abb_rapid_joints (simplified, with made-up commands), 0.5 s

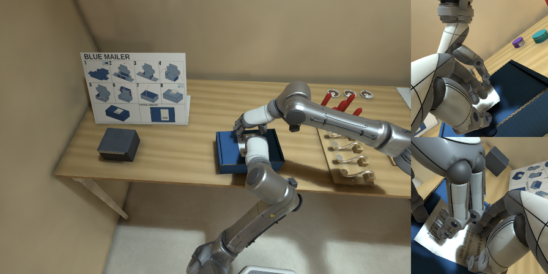R joints 77 16 -65 81 85 -58 -19, 626 192 91, 5 3 -100, -5 100 2, 38, tips 14 23 134, 24 77 135, 6 78 135, -12 79 132. L joints 14 13 -29 136 -17 -92 33, 550 173 101, 39 2 -92, -92 -3 -39, 22, tips 15 -32 135, 25 -70 135, 6 -70 135, -11 -70 131. Torso joints 597. Base. Camera 139 299 743, 58 7 -81, 10 -99 -1
T_ROB_R: MoveAbsJ [76.8,15.9,-64.6,81.0,84.7,-58.2,-19.4], v10, fine, tool0;
T_ROB_R: g_MoveTo 38.4;
T_ROB_R: Set_thumb [14.1,23.2,134.0];
T_ROB_R: Set_index [24.3,77.3,134.8];
T_ROB_R: Set_middle [6.3,78.3,135.0];
T_ROB_R: Set_ring [-11.6,79.0,131.7];
T_ROB_L: MoveAbsJ [14.1,13.3,-29.0,136.4,-17.1,-92.2,32.7], v10, fine, tool0;
T_ROB_L: g_MoveTo 21.5;
T_ROB_L: Set_thumb [15.5,-32.1,134.6];
T_ROB_L: Set_index [24.8,-69.6,135.2];
T_ROB_L: Set_middle [6.3,-70.0,135.1];
T_ROB_L: Set_ring [-11.2,-70.4,130.9];
Set_torso [597.5];
Set_base [0.0,0.0,0.0];

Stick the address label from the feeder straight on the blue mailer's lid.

T_ROB_R: MoveAbsJ [75.9,16.1,-64.6,80.8,84.8,-57.7,-20.3], v10, fine, tool0;
T_ROB_R: g_MoveTo 51.6;
T_ROB_R: Set_thumb [12.1,10.2,135.0];
T_ROB_R: Set_index [24.3,77.5,134.8];
T_ROB_R: Set_middle [6.3,78.4,134.9];
T_ROB_L: MoveAbsJ [13.9,13.1,-29.4,136.9,-17.7,-92.7,32.6], v10, fine, tool0;
T_ROB_L: g_MoveTo 21.4;
T_ROB_L: Set_thumb [15.6,-32.2,134.6];
T_ROB_L: Set_index [25.0,-69.6,135.3];
T_ROB_L: Set_middle [6.3,-69.4,135.3];
T_ROB_L: Set_ring [-11.2,-70.6,131.0];
Set_base [0.0,-0.1,0.0];
